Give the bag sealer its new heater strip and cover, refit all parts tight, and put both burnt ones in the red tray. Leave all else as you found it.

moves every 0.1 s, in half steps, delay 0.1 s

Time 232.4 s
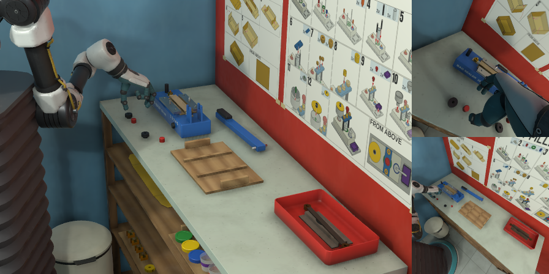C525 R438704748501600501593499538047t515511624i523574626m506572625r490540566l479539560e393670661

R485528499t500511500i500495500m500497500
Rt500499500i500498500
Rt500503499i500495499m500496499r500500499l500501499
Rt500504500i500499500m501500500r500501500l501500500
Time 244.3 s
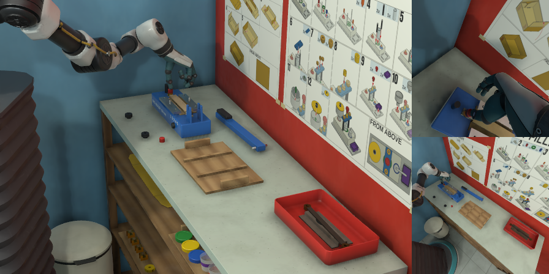C525 R473695777497600501593502538037t515519625i524571625m506571625r490540566l479539560e416644695

R489482497
R489478497t501508498
R489478497t500491502
Rt499486503
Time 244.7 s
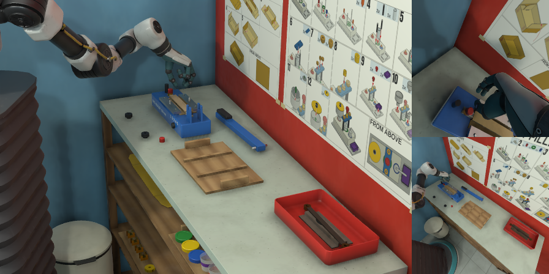C525 R472693777499600500593501537018t516538622i524571625m506571625r490540566l479539560e414647693

Rt499488502
Rt500493501
R491498497
R474498492
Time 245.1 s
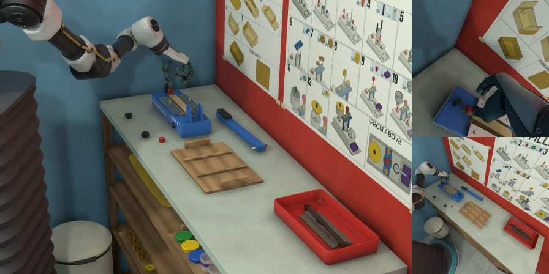C525 R471692776500600500593500538032t515524624i524571625m506571625r490540566l479539560e414647693

R464504486499500498500
R468510487
R480520492
R491526497
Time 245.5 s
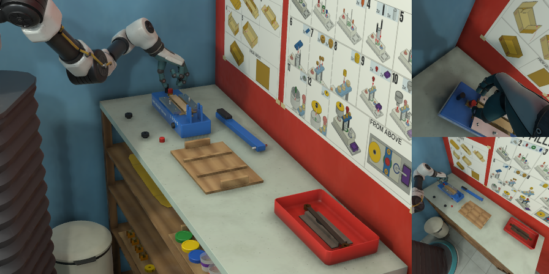C525 R466694775500600500593499538032t515523624i524571625m506571625r490540566l479539560e411651690

R497524497
hold
hold
R497496499
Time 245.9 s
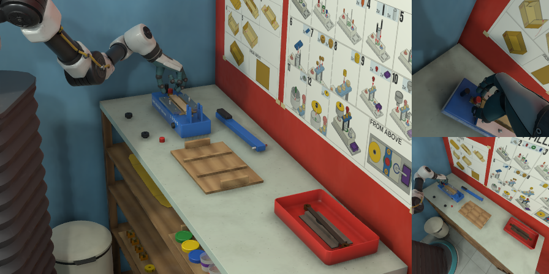C525 R466698774500600500593500538032t515523624i524571625m506571625r490540566l479539560e411651690

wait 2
Rt500506500i500495500m500496500
hold
Ri500495500m500496500
Rt500505500i500495500m500496500
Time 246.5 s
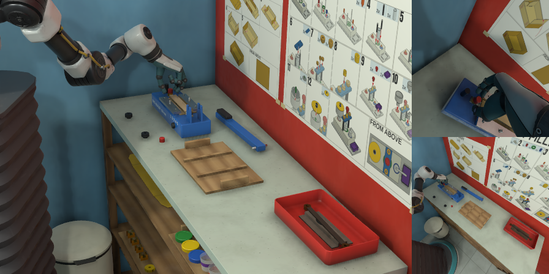C525 R466698775500600500593500538023t515528624i524566625m506567625r490540566l479539560e411651690

Ri500495500m500496500
Rt500504500i500495500m500496500
Rt500504500i500495500m500496500
Rt500503500i500495500m500496500
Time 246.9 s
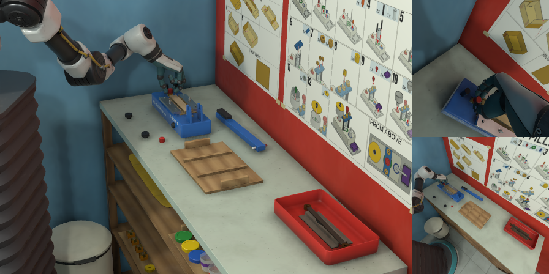C525 R466698775500600500593500538014t515532625i524561626m506563625r490540566l479539560e411651690

Rt499500500i500499500m500495500
Ri500500499m500495500
Rm500495500
Rt500504499i499497500m500500499
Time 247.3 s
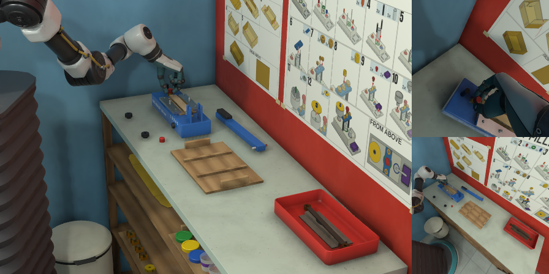C525 R466698775500600500593500538012t515532625i524560625m506558626r490540566l479539560e411651690

Rt501509497i499495499m500499498r500500499l500500498
Rt501512497i499494499m500497498r500500497l501500497
Rt501508498i499496498m500498499
Rt500507498r500500497l501501497
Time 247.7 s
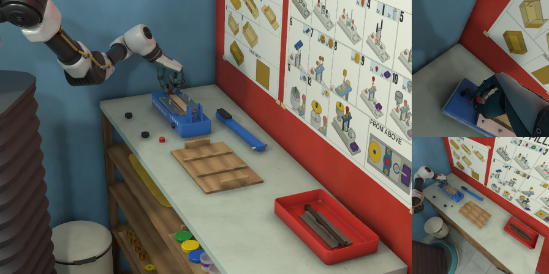C525 R466698775500600500593500538009t515534624i524559626m506558625r490540564l479539558e411651690

Rr500500497
Rl500500498
Rr500501498l500500498
hold
hold
Rr499501499l500501499
R499494498
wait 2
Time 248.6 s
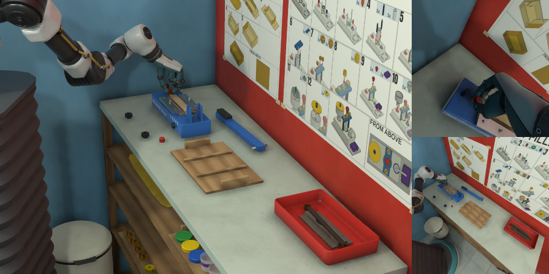C525 R466698775500600500593500538010t515534624i524559625m506558625r490542559l478541553e411651690

R499490498
R499486498
R499484498
Rt501508498i500495499m500497499r500500499
Rt501509498
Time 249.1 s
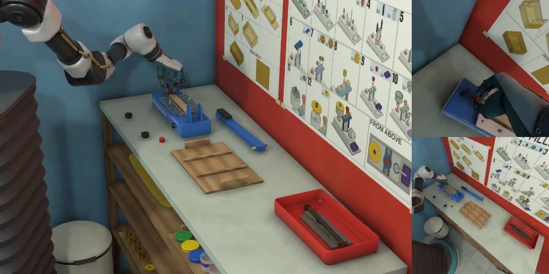C525 R466697775500600500593500538010t515533624i524559625m506558625r490542559l478541553e411651690

Rt501510497r500501498l500501499
Rl500501498
R497484499t501505498i499498499m500499499r500500499l500500499
R497468499t500499500i499500500m499500500r500499501l500499501
R497460484t500498500i500502500m500502500
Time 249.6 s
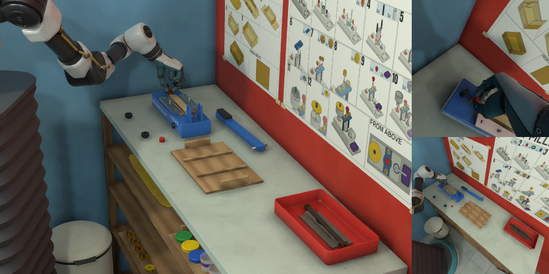C525 R466696775501600500593499538009t515534624i524559625m506557624r490542557l478541552e411651690

R495470458t500492501i501508501m500508501r500500502
R494484424t500490500i500511500m501511501r500500503l501498503
R492492397t500493500r500500504
R493496380i499504500m500505500l501498503
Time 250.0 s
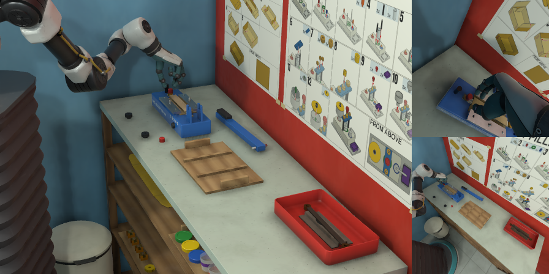C525 R465691766501600500593499537025t515526625i524567626m506566625r490542560l478539554e413658679

R490498373i500501500r500500502l500500502
R492498370r500500502
R490498373r500500502l501500502
R491500381r500500502l501500502
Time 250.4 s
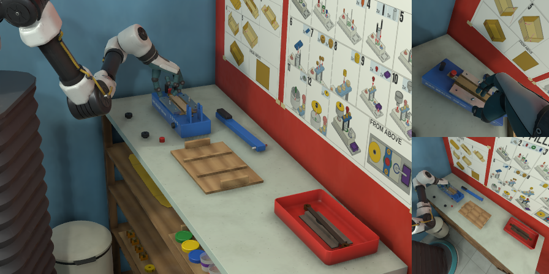C525 R464691743501600501593499537030t515524624i524569626m506569625r490541563l478539557e419666656

R490502392
R493514408r500499501
R493530420l500501501
R494548430r500499501
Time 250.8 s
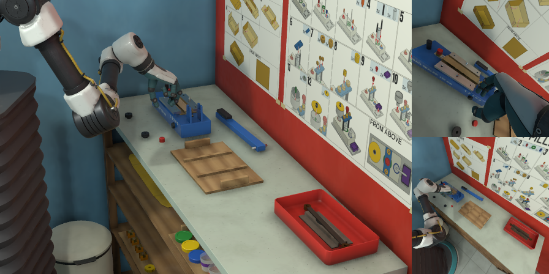C525 R463693723501600501593499537030t515524624i524569626m506569625r490541565l479539559e427665634

R494558435
R495560447
R496556463
R498540482
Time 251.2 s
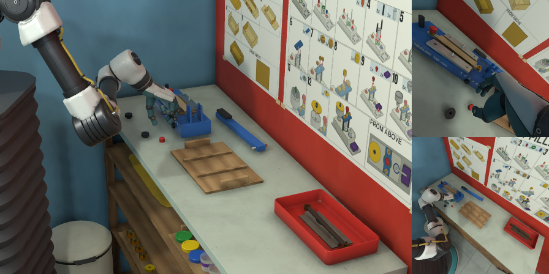C525 R462703712501600500593499537030t515524624i524569626m506569625r490540566l479539560e427663622

R498522494
R498504501
hold
hold
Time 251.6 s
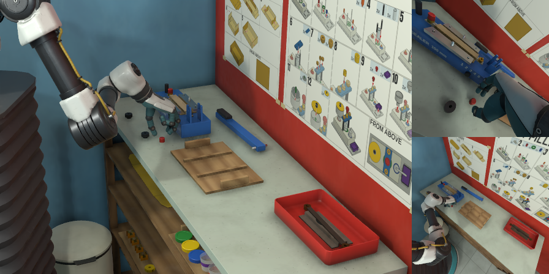C525 R462708710500600500593500537030t515524624i524569626m506569625r490540566l479539560e426663621

hold
hold
R499498503
R499498504
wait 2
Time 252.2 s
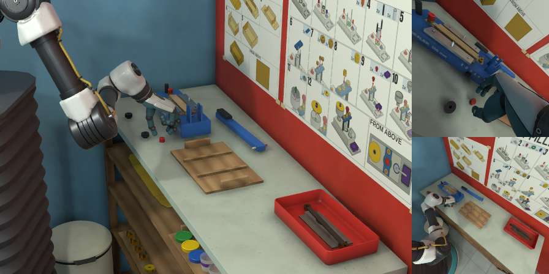C525 R462708711500600500593500537030t515524624i524569626m506569625r490540566l479539560e426664621

hold
R497510499500498500500
R496522499
R495532497
R496530499
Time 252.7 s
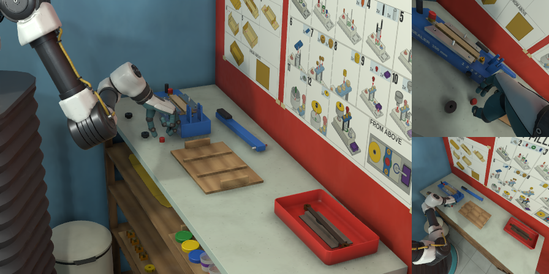C525 R462711710500600500592500538030t515524624i524569626m506569625r490540566l479539560e424664621

R498518501
hold
hold
R498500501498500501500t501506500i500494500m500495500
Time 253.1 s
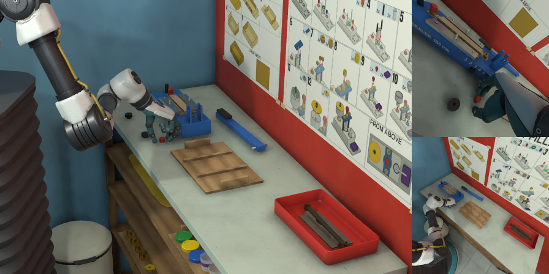C525 R462714710500600500592500538030t514524624i524569626m506569625r490540566l479539560e423665621

hold
Ri500494500m500495500
R501500502500500500500t500506500i500494500m500495500
Ri500494500m500495500
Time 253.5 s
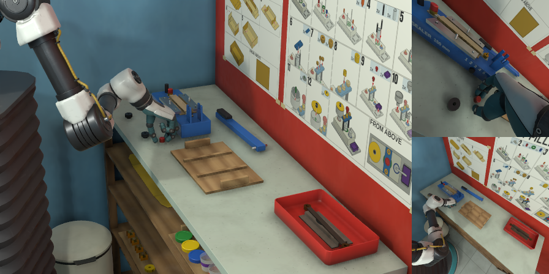C525 R462714710500600500592500538019t515528625i524562626m506563625r490540566l479539560e423665621

Rt500506500i500493500m500495500
Rt500507500i500493500m500495500
Rt500507499i500493499m500495500
Rt500502499i499498499m500495500
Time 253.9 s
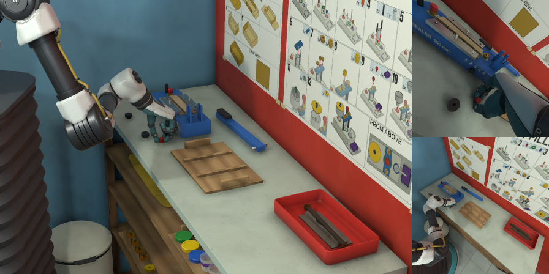C525 R462713710499600500592500538010t515531626i525556626m506557626r490540566l479539560e423665621

Rt501508498i499496499m500499499
R497502499t501513497i498494498m500498498r500500498l500500498
R497502499t501515496i498493498m500497498r500500497
Rr500500497l501500497
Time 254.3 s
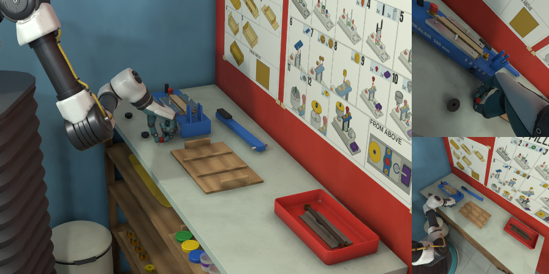C525 R462714710500600500592500538009t514532625i524556626m507557625r490540564l479539558e423665621

Rr500500497
Rt502512497m499495498r500500497l501501498
Rt503512497r500500497l500500498
hold
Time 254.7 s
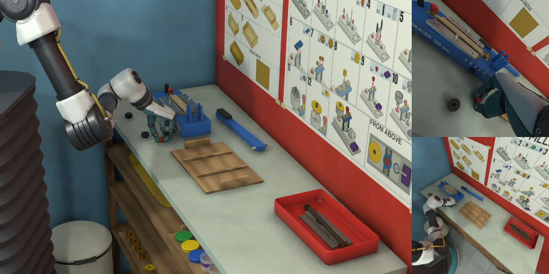C525 R462714710500600500592500538009t514533625i524556626m506557626r490540560l479540555e423665621

Rr500500497l500500498
R499492498
R499472498r500501498l500501498
R500452500
R499438503
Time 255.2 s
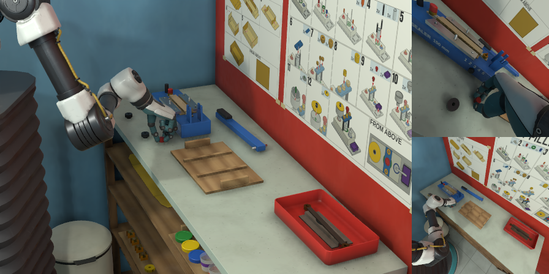C525 R462711710500600500592500538008t515533625i524556627m506556625r490541558l479540553e425664621

R499428504t501512497i498492497r499501499l500501499
R502414508
R506408511
R508414512r500501499l500500499
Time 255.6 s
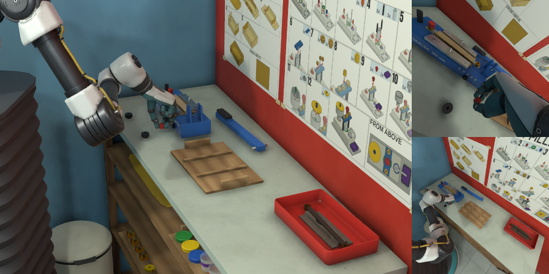C525 R463697711500600500592500538008t515533625i524556626m506556625r490542557l478541552e434658621

R514430518500500500500
R525448532
R541470548
R555486564
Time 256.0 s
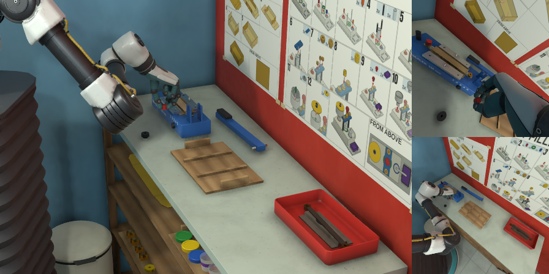C525 R467686715500600500592500538008t515533625i524556626m506556625r490542556l478541551e442653627

R563494572
R563496572
R556506562
R540524546
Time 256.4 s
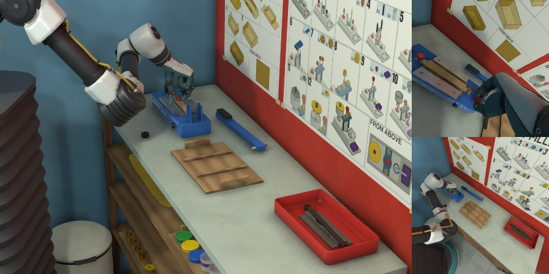C525 R478685727499600500592501538008t515533625i524556626m506556625r490542556l478541551e441655642

R521540527501502497500
R508544512
R501534502
R499518498t500512496r500501500
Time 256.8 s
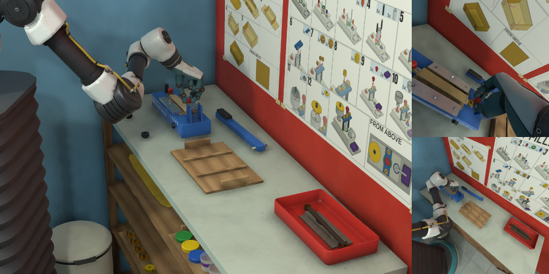C525 R483692733500600500593500537008t515533625i524556626m506556625r490542556l478541551e437658646

hold
R497498499
hold
hold
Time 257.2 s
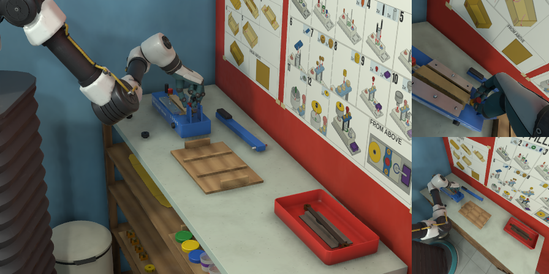C525 R483694732500600500593500537008t514533625i524556626m506556625r490543556l478541551e436658646

hold
hold
R497496499
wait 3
R497500499503498501500
R499504498504498501500
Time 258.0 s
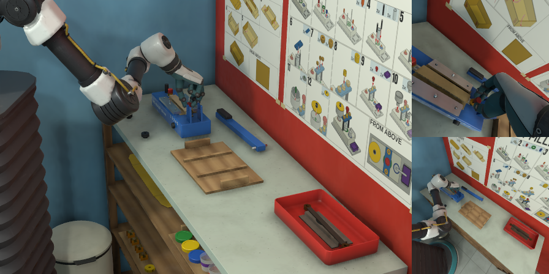C525 R483694732500600501593500538008t514533625i524556626m506556625r490543556l478541551e436658646

R499508498
R499508498
R498510501
R498510501
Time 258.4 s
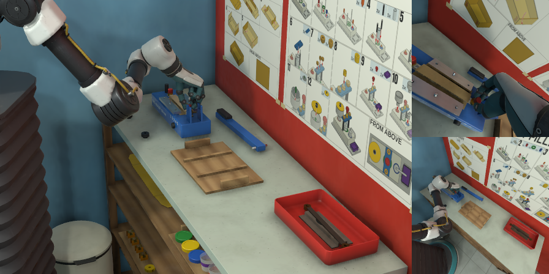C525 R483696732500600502592499538008t514533625i524556626m506556625r490543556l478541551e436658644

R498506501
R497502499
hold
hold
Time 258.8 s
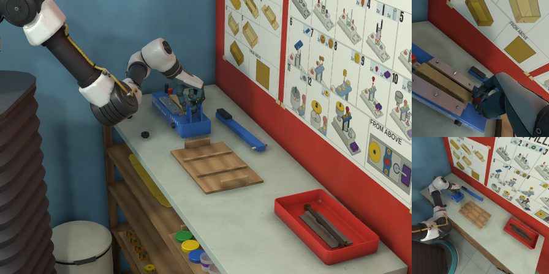C525 R483697732500600502592499538008t514533625i524556626m506556625r490543556l478541551e436659644

hold
Rt501506499i499496499m500498499
Rt501500500i500499500m500499500
Rt500498500i500502500m500502500
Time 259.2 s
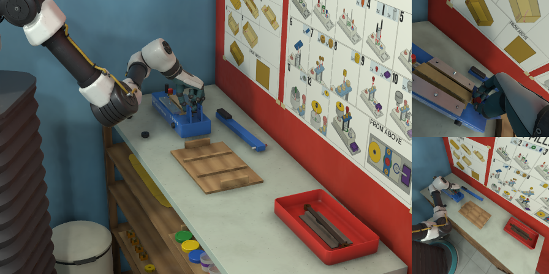C525 R483697732500600502592499538010t514532625i524557627m506557626r490543556l478541551e436659644

Rt500496500i500504500m500504500
Rt500491499i500513499m500511499r500499502l500499501
Rt500491499i499515498m500513499r500500504l501497503
Rt501495500i499509499m500509500r500499504l501498505
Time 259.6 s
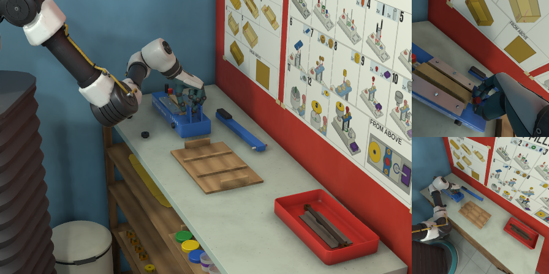C525 R483697732500600502592499538028t514524624i524568626m506567625r490542558l478540552e436659644

Rt501499500r500499503
Ri500499500r500497504
Rm501500500r500498504l500501503
hold
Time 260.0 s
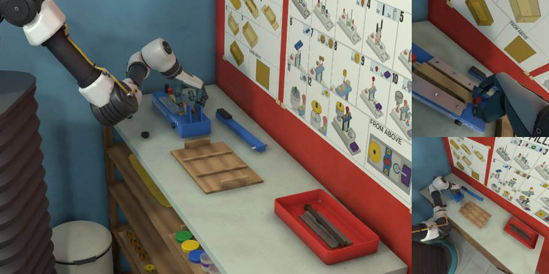C525 R483697732500600502592499538033t515523624i523571625m506571625r490540563l478539557e436659644

Rr500500502l500500502
Rr500500502
Rl501500501
Rl501500501
R498494501
R498484501
R500474500
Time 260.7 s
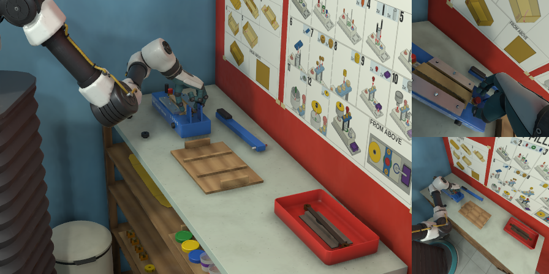C525 R483697732500600502592499538033t515523624i523571625m507571625r490540566l479539559e436659644

R509472503
R519476506497502499500
R528486510
R528492508
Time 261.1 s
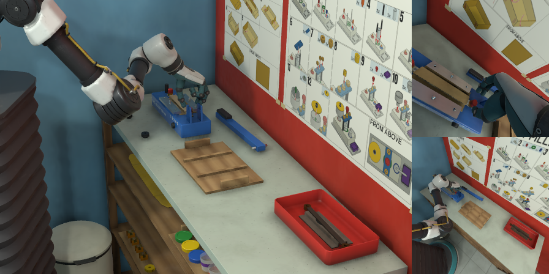C525 R485693733500600502593499538033t515523624i523571625m507571625r490540566l479539559e438657647

R518496505498500501500
hold
hold
hold
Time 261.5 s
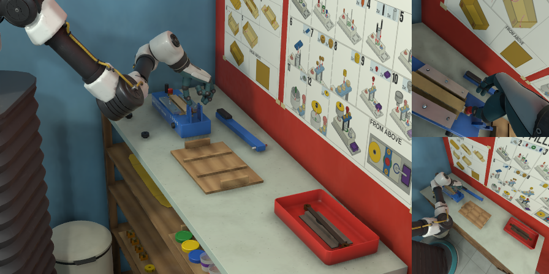C525 R489693734500600500593500537033t515523624i523571625m507571625r490540566l479539559e439656648

R498506501
R500518500499498498500
R501528497
R501528496
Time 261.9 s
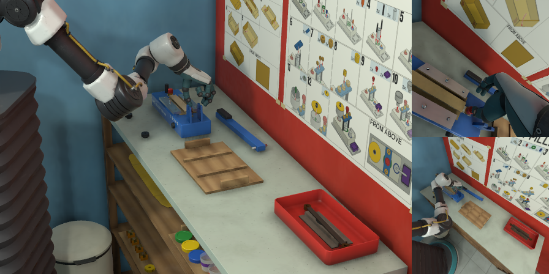C525 R489694734501600501592499538033t515522624i523571625m507571625r490540566l479539559e438656648

R502534493
R502540493
R504540494
R505540496t499502500
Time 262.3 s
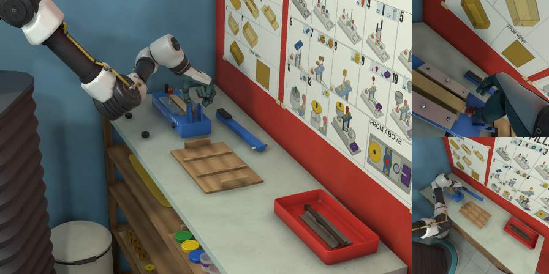C525 R489695734500600501592500539034t516522624i523571625m507571625r490540566l479539559e439656648

Rt499503501
R503540497
R504540494t499505501
R504540494t499507500
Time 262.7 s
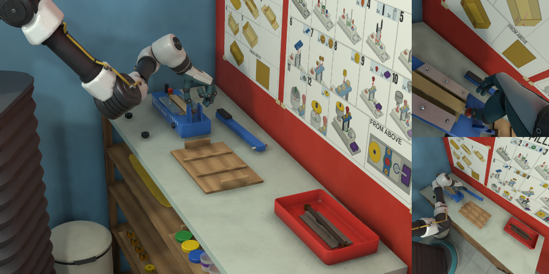C525 R490695734499600501592501539037t515519625i523571625m507571625r490540566l479539559e439656650

hold
R503540495t499510500
R504540494t500511500
R504540494t500512499
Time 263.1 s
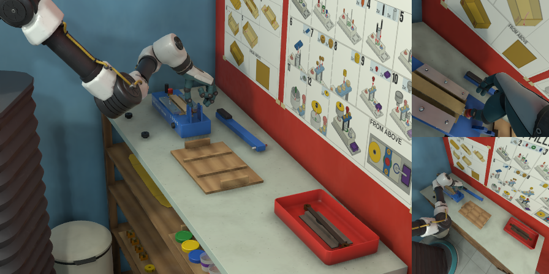C525 R491695735498600501592501539039t515517625i523571625m507571625r490540566l479539559e439655650

Rt500514499
R502538493t500516498
R498526494t500517498
R492512494t500518498
R490496495t500518497
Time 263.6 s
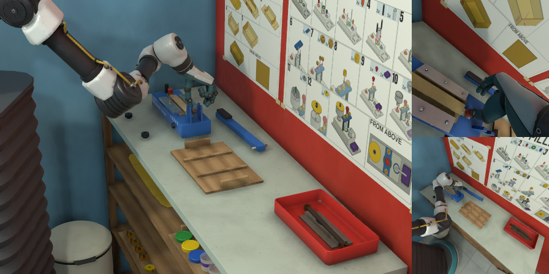C525 R490695734498600500592502539036t515520625i523571625m507571625r490540566l479539559e439655650

R488482495t500517497
R491480497
R489482497t500494501
Rt500489502
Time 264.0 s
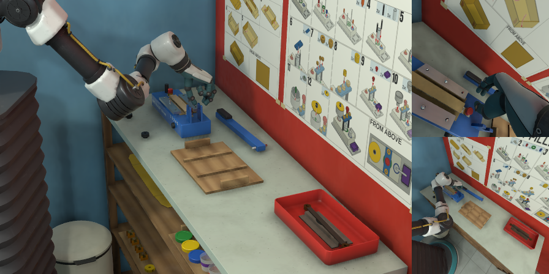C525 R489693734500600500592500538021t515535623i523571625m507571625r490540566l479539559e439656648

Rt500489501
hold
R493496498t500497500
R481496494
